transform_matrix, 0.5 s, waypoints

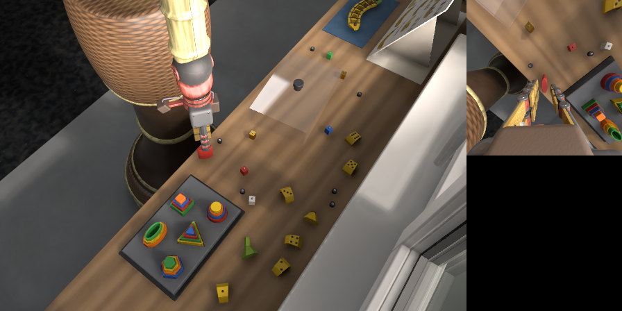R 382 -100 845, -1 0 -100, 87 -49 -1, 27. Base. Camera 859 -409 1684, -39 34 -85, 68 74 -2
matrix: 0.495 0.869 -0.008 0.382 0.869 -0.495 0.001 -0.100 -0.003 -0.007 -1.000 0.845; gripper: 0.027
base: 0.000 0.000 0.000

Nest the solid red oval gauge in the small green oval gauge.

matrix: 0.496 0.869 -0.006 0.382 0.869 -0.496 0.000 -0.101 -0.003 -0.006 -1.000 0.819
